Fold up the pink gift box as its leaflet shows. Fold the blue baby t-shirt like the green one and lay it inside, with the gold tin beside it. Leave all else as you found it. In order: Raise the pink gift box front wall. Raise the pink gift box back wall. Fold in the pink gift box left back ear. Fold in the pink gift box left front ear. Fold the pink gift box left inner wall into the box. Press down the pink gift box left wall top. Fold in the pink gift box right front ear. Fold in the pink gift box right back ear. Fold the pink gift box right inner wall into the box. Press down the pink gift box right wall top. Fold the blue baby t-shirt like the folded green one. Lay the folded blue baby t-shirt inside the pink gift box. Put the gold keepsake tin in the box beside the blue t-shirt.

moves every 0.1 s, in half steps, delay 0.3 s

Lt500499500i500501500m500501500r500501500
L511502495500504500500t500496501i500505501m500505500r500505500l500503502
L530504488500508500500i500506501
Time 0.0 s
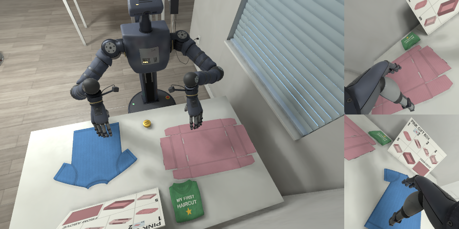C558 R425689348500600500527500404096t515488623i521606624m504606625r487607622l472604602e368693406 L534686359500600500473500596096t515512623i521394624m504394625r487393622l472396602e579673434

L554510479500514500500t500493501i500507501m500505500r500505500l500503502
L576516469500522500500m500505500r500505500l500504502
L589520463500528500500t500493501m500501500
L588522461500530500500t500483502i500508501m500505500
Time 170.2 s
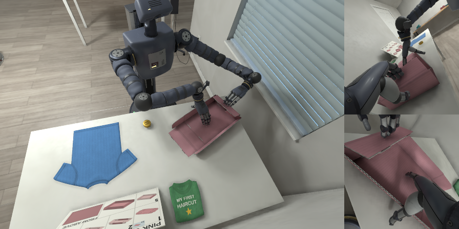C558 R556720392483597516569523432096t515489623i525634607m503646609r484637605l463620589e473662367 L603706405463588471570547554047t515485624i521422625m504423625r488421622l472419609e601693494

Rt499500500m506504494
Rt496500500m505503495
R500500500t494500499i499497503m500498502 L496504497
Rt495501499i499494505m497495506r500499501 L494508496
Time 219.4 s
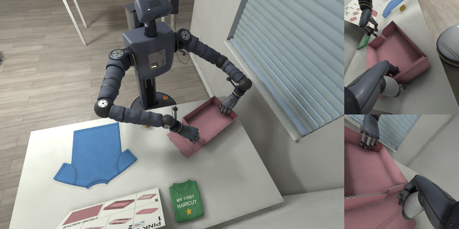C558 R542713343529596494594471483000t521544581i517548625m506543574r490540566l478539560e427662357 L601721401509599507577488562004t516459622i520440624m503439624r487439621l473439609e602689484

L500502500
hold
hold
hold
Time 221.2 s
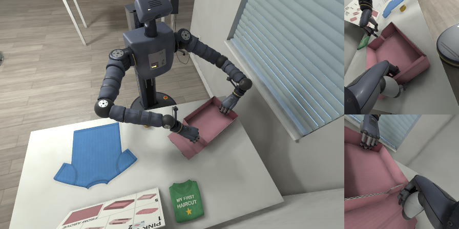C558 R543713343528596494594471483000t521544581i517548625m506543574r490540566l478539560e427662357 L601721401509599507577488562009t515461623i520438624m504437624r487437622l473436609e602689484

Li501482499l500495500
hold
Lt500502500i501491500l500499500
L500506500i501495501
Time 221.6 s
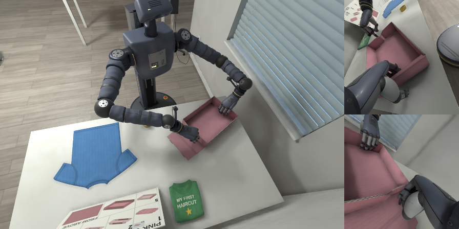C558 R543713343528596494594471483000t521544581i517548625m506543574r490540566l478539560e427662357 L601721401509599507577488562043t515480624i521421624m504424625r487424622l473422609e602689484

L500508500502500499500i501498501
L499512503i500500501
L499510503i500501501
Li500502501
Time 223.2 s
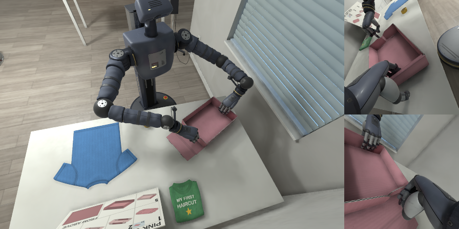C558 R541712342530595495594470486000t521544581i517548625m506543574r490540566l478539560e426662357 L601717401507600506578491563046t515484624i521422625m504423625r487423622l473420609e602688484

R482494495501490497500 L489452496495480504500
R482496495500490496500 L482470500496472502500
R483494497500492496500 L478484504496466502500
R481496498500492496500 L469490510498464501500
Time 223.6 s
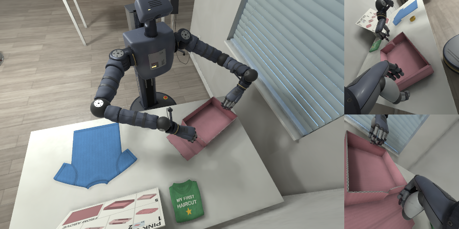C558 R538709342532595497594468493000t521544581i517548625m506543574r490540566l478539560e422663357 L600704401501600502573498569046t515484624i521423626m504423625r487423622l473420609e604685484

R481496498501492497500 L461490511498464501500
R480498496501492497500 L455490512498464501500
R481496498500492496500 L454492510499464503500
R480498500500492496500 L454496510499464503500
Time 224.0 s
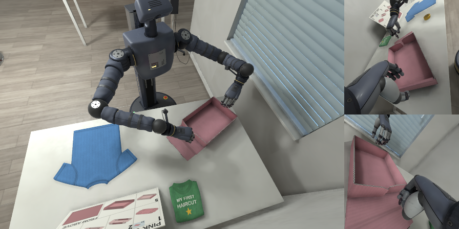C558 R534708341535594499594465499000t521544581i517548625m506543574r490540566l478539560e418666358 L595699402500600500555500584046t515484624i521423626m504423625r487423622l473420609e605685490

R479496499501492497500 L453496509498464501500
R480498500501492497500 L455498503498464501500
R482498500500492496500 L459498497498464501500
R480498500500492496500e486506504 L462500494500464500500
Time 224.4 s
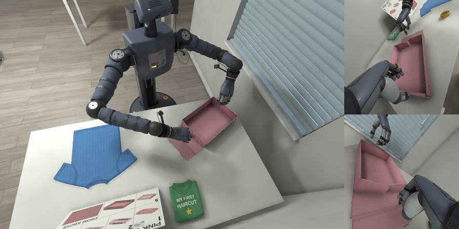C558 R530707341537593502593463505000t521544581i517548625m506543574r490540566l478539560e414669359 L586697404500600499531501595046t515484624i521423626m504423625r487423622l473420609e605686496

R479498499501492497500e485504505 L461500492500464500500
R478498501501492497500e486506504 L460502490501464502500
R478500501503492496500e485508505 L460504490501464502500e495504456
R478498501500492496500 L460504490500464500500
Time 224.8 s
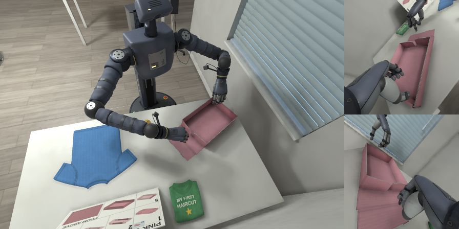C558 R527707341539592504591460509000t521544581i517548625m506543574r490540566l478539560e411671360 L578697404500600497508503600046t515484624i521423626m504423625r487423622l473420609e604686495

R479498503500490496500 L460504490500464500500
R479500503501490497500 L463506491500464500500
R478500501501492497500 L467506491500464500500
R478498504501492497500 L472506493500464500500e488492450
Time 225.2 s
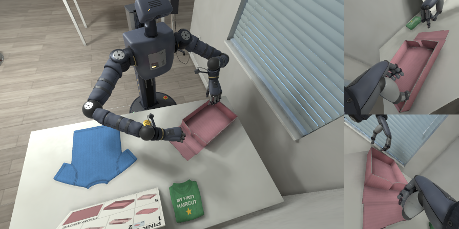C558 R521706341542591507589458515000t521544581i517548625m506543574r490540566l478539560e407672361 L568698402500600498477502597046t515484624i521423626m504423625r487423622l473420609e603688486

R478498506501492497500 L480508494500466500500e495480460
R478500504500492496500 L488516497500472500500e499478474
R479500503500492496500 L492522497500478500500e501482484
R484500503501494497500 L496520497500486500500e501488493
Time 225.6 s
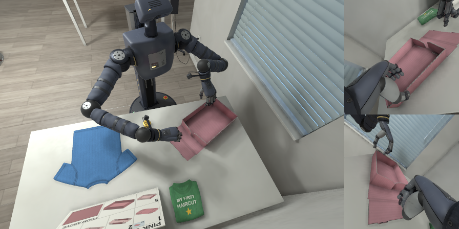C558 R518706342543590510587456520000t521544581i517548625m506543574r490540566l478539560e405674363 L562699400501600497455503589046t515484624i521423626m504423625r487423622l473420609e600688474

R490500502 L499516498500494500500e502492499
hold
hold
L500500500500500500500
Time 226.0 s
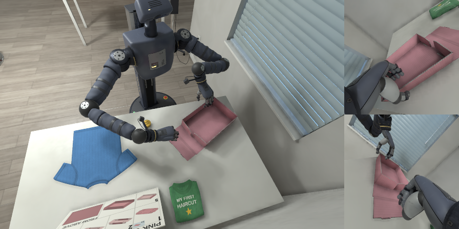C558 R513706343545588513585453525000t521544581i517548625m506543574r490540566l478539560e402675364 L559703399501600497438503578046t515484624i521423626m504423625r487423622l473420609e600685470

hold
hold
hold
R498500501
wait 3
Ri500501500
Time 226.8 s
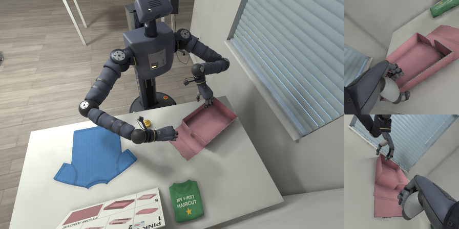C558 R512706343545588513585453525000t521544581i517548625m506543574r490540566l478539560e401675364 L559704399501600498437503578046t515484624i521423626m504423625r487423622l473420609e600684471

Rt499500510i499512503m500500506r500500502
Rt497488533i500531504m499508527r500497516l501498508
Rt495462543i502542503m498535546r498517545l500504532
Rt495449532i503539499m498559542r498549553l495532547
Rt497456512i503529496m500554523r498566537l495565533
Rt499476499i503516496m499532505r500545513l496556513
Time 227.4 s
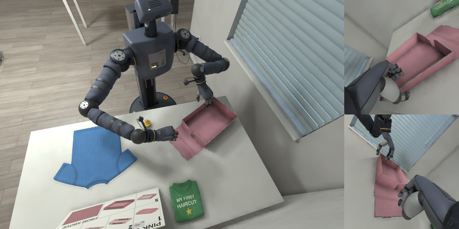C558 R512706343545588513585453525000t520543593i516560627m506543583r490538570l478538561e401675364 L559704399501600498438503578046t515484624i521423626m504423625r487423622l473420609e600684471

Rt500490497m500512499r500521499l497532497
Rt500496499r500510498l500510496
Rt500503501i500497501m500499500r500503498l500501500 Lt500499500i500502500m500501500r501502500l500501500
R498502496502498499500t500512501i500487501m500489500r500492499l500492504 L499502498t500496500i500505500m500505500r501505500l500505500
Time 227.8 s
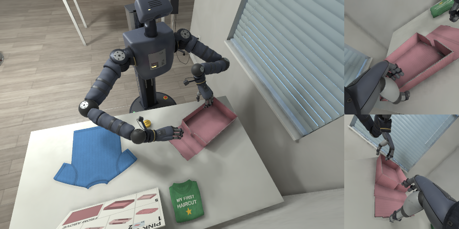C558 R512706343545588513585453525091t515494625i520600626m504600626r488591624l474583609e401675364 L559704399501600498437503578046t515484624i521423626m504423625r487423622l473420609e600684471

R493504490503496496500t500513501i500486501m500487500r500489500l500490504 L496506497500498500500i500505500r500505500e500490496
R491510480503494492500t500511500i500489500m500488500r500488500l500492503 L494512492t500496500i500505500m500504500r500505500l500505500e501486493
R488516475502492490500t500510499i500490499m500488500r500488500l500491502 L492516488503496501500t500496500i500504500m500504500l500504500e499490487
R491520476504492489500t499512500i500489500m500488500r500488500l500492501 L493520490r500502500e495500489
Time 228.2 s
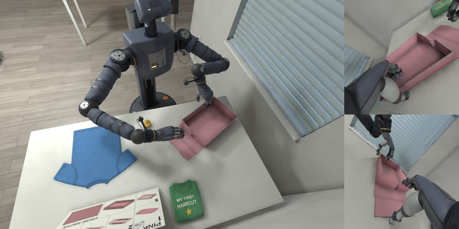C558 R512706343545588514584453526094t515493624i521600626m504603625r488601622l473598606e401675364 L559704399501600497437503578043t515483624i521425626m504424625r488425622l473422609e600684471

R493520479506492489500t500511500i500490500m500488500r500490500 L495520494t500499500i500501500m500499500e496506495
R496520486506492489500i500498500m500499500r500496500 L496520497500498500500t500491499i500505499m500502500
R499522494504492489500t500499500i500499500m500499500 L500520500t499500500i500501500m501500500
R503522501504492489500t500501500i500498500m500499500r500498500l500498500e518532505 L500520500t500492499i500504499m500503500
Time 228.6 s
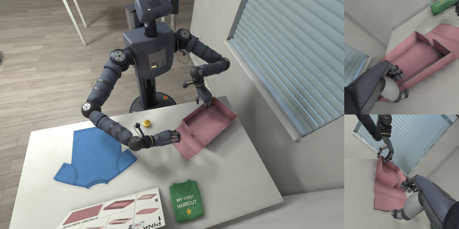C558 R510709338550585518579447529062t515508624i521584625m504586625r488585622l473585609e403679365 L558707397501600499436502577033t515478624i521430626m504430625r488429622l473427609e599683468

R507522506505494491500t501514498i500490499m500494499e519534507 L501520502t500502500i500498500m500500501
R510518507504496494500t500503500i500498500m500496500e516528506 L500516500
R510514507502498495500e511522506 L500510500
Re506514504 L500506500t500502501
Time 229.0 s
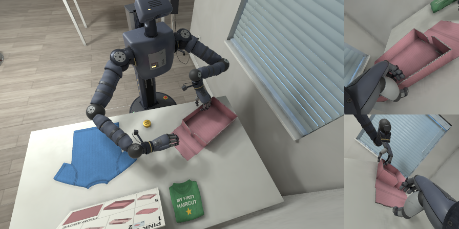C558 R510713337556579524573439531053t515513624i521580625m504582625r488580622l473582609e407685365 L557712397501600499435501576028t515474624i521433625m504431625r488430622l473428609e599685469

R501502502 Lm500500499
hold
Rt500499500
Lt500497500m500501500r500502500l500502500
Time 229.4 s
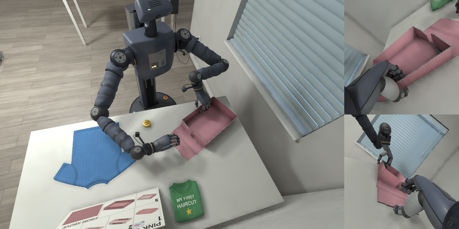C558 R512716338559576527570435532046t515517624i521578625m504578625r488579622l473581609e410690366 L557714397501600499435501576030t515475624i521431625m504430626r488430622l473428609e599686470

Lt500494499i500504500m500504500r500505500l500505500
Lr500505500
Lt500495500m500505500r500505500l500505500
Li500504500m500505500r500505500l500505500
Lt500497500i500504500r500505500l500505500
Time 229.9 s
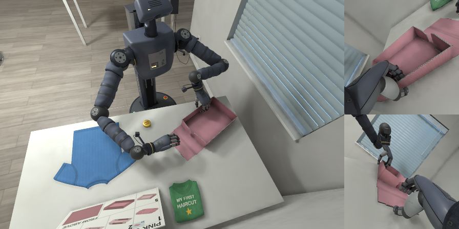C558 R511716338559576527570436532048t515515624i521578625m504578625r488579622l473581609e410690366 L557714397501600499435501576027t515474624i521432625m504432625r488432622l472430609e599686470

Lt500496500m500505500r500505500l500505500
Lt500496500i500504500m500505500r500505500l500505500
Lt500496500i500504500m500505500r500505500l500505500
Lt500496500i500504500m500505500r500505500l500505500
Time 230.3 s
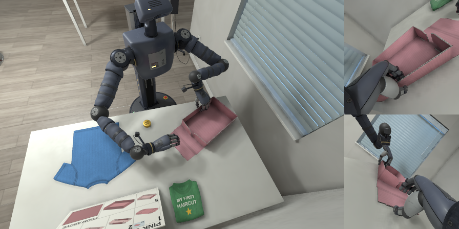C558 R511716338559576527570436532048t515515624i521578625m504578625r488579622l473581609e410690366 L557714397501600499435502576016t515469624i521437625m504438625r488438622l472436609e599686470

Lt500496500i500504500m500505500r500506500l500506500
Lt500496500i500504500m500505500
Lt500496500i500504500m500505500
Lt499500500i500505500m500501500r500500499
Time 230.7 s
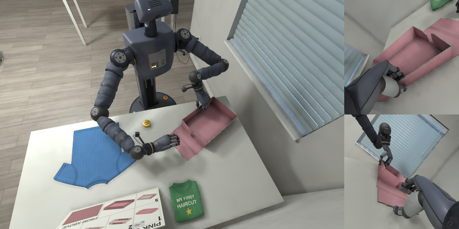C558 R511716338559576527570436532048t515515624i521578625m504578625r488579622l473581609e410690366 L557714397501600499435502576005t515463624i521442625m504444625r487445622l472443609e599686470

Lt500497499i500503500m500501499r500502499l500502500
Lt501485494i499505497m500504497r500503499l500503500
Lt503474489i499510495m501507497r501503499
Lt504468485i499513493m501509496r501504498
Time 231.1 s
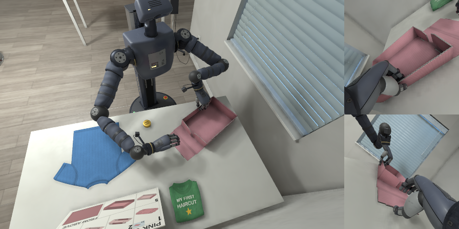C558 R511716338559576527570436532048t515515624i521578625m504578625r488579622l473581609e410690366 L557714397501600499435502576001t515463625i521447626m504447626r487447622l472447609e599686470

Lt503470486r501504498l501502499
Lt503472486i499516493m500509495
hold
hold
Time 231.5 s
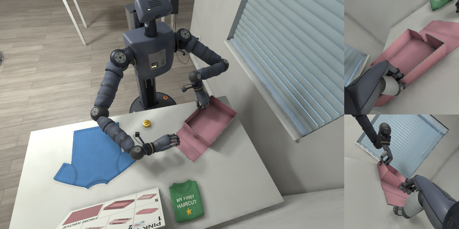C558 R511716338559576527570436532048t515515624i521578625m504578625r488579622l473581609e410690366 L557714397501600499435501576000t516459624i521446625m504448625r488449621l472450609e599686470

Lr500502499
hold
hold
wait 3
L500494500501500502500t500472486i495517492
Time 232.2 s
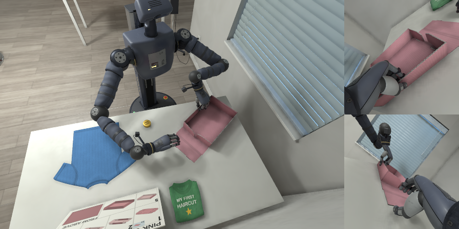C558 R511716338559576527570436532048t515515624i521578625m504578625r488579622l473581609e410690366 L557714397501600499435502576000t517459624i525447625m503448625r487449621l473451609e599686470

L501488497504500505500
L505482496508500507500
L506478495511500508500
L507472492511500510500e505468487
L507472492511500510500e510452489
L507474492511500510500e509458491
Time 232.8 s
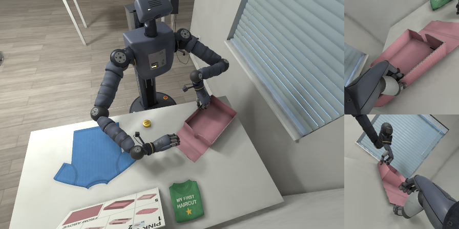C558 R511716338559576527570436532048t515515624i521578625m504578625r488579622l473581609e410690366 L557713397499600501435499576000t516459624i522447625m503448625r487449621l473451609e599685469

L507476492511500508500e504468489
L506480493510500507500e502472490
L505486496507500506500m502510495e501476493
L503492496
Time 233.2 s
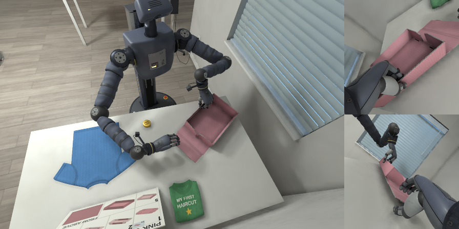C558 R511716338559576527570436532048t515515624i521578625m504578625r488579622l473581609e410690366 L559707395491599510436486575000t516459624i521446625m503448625r487449621l473451609e600677467

hold
hold
hold
L498500501500502500500
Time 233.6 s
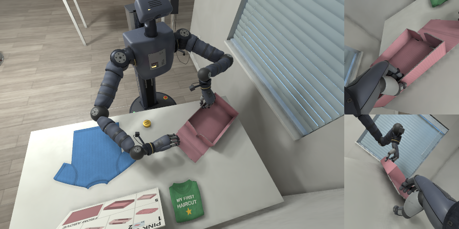C558 R511716338559576527570436532048t515515624i521578625m504578625r488579622l473581609e410690366 L560704394487598515436480574000t516459624i521446625m503448625r487449621l473451609e601673465

R498500501500498500500 L498500501500506500500
R495500504 L500500500500512500500
R491500509 L499500498500514500500
R481500511 L497500499500516500500
R475498512 L497500499500518500500t500472486i498518491m501509495r501500500
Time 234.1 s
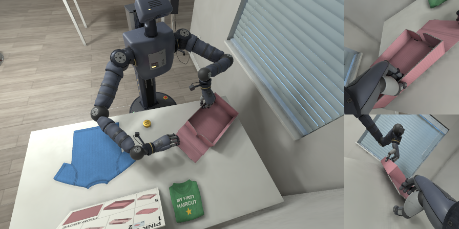C558 R511716338558577527570436532048t515515624i521578625m504578625r488579622l473581609e410690366 L559704394487598515438480576000t516459624i521446625m504448625r487450621l473451609e601673465

R478498515 L497500499502518499500
R486500518 L497498499500516500500
R492502517 L497498499500510500500
R500502513 L500500500500506500500
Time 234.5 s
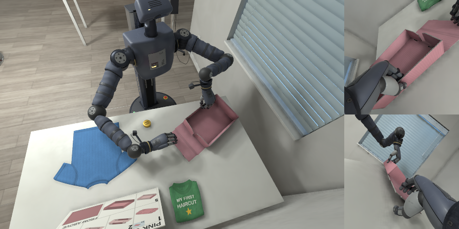C558 R507716340558577527569436532048t515515624i521578625m504578625r488579622l473581609e406690367 L559704394490598517449480583000t516459624i522446625m503449625r488450621l473451609e601673467

R511502515
R518500516
R524500518
R524500518
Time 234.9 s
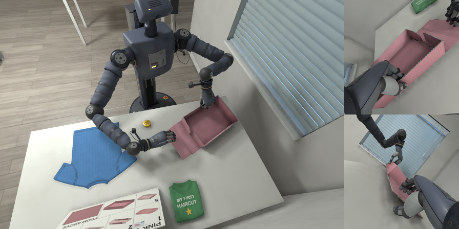C558 R506716343558576527569436532048t515515624i521578625m504578625r488579622l473581609e402690369 L559703394491598518454480587000t516459624i522446625m503449625r488450621l473451609e602673467

R520500515 Lm502510495r499500500
R514500511
R509500505 L499504503497500499500
R504500503 L496510506495500498500t499472486i497518491m499508495r500503499
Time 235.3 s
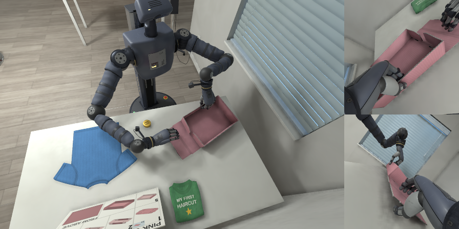C558 R511716347558577527569436532048t515515624i521578625m504578625r488579622l473581609e404691369 L559704394491598518454480587000t516459624i522447625m503449625r488449621l473451609e602673467

R501498502 L495518509491502495500
Rt500501500 L494524511488502493500
R500496500 L494528511485500492500m501510495
R500496500 L494528511486500493500
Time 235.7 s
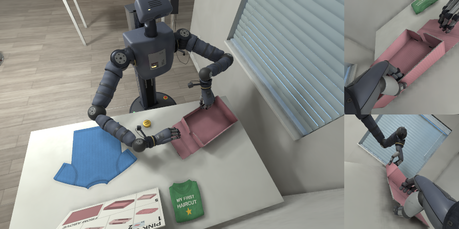C558 R513716348558577527569436532048t515515624i521578625m504578625r488579622l473581609e405691369 L559705394492598516454482587000t517459624i522447625m505448625r487450621l473451609e602674468

R500496500 L495524509489500494500
R500496500t500501500 L494522507490500493500
R500494500e498490496 L498518505491500495500
R500494500 L497514504494500496500
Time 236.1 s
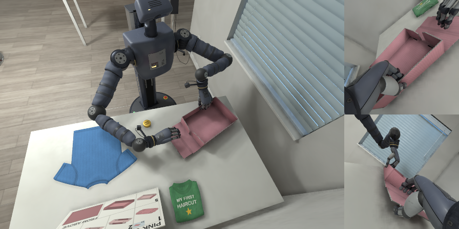C558 R513716348558576527569436532048t515515624i521578625m504578625r488579622l473581609e405691369 L558711396497600505454495589000t516459624i521446625m504448625r487450621l473451609e603677473

L499508503
hold
L500502500500500500500
hold
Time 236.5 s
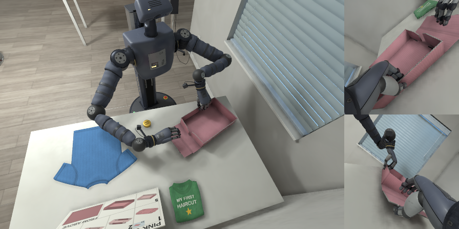C558 R513715348558576527569436532048t515515624i521578625m504578625r488579622l473581609e405690368 L557714397501600499454502589000t516459624i521446625m504449625r487451621l473451609e603680476

Rt500502500
L501506502
L501510502
L501510502
L500510500
L500512500
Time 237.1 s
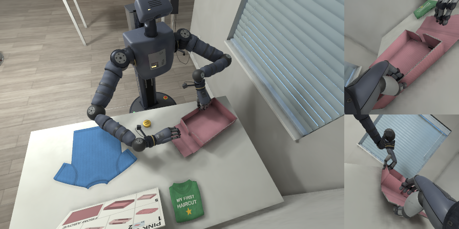C558 R513715348558576527569435532048t515515624i521578625m504578625r488579622l473581609e405690368 L557714397501600498454502589000t516459624i521446625m504449625r487451621l473451609e603680476

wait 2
R502496499 L500514500
R503492501499500503500t501501500
R504488500
R506486499499500503500 Lt499472487m501508496r501503499
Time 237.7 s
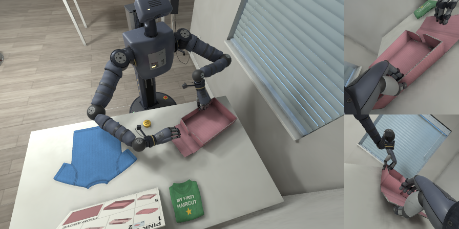C558 R513715348558576527569435532047t515516624i521578625m504578625r488579622l473581609e405690368 L557715397501600498454502589000t516459624i521447625m504449625r487451621l473451609e603681476

R507484501499498503500
R508482503497498504500
R508482503497498504500t500501500
R507482501500500504500
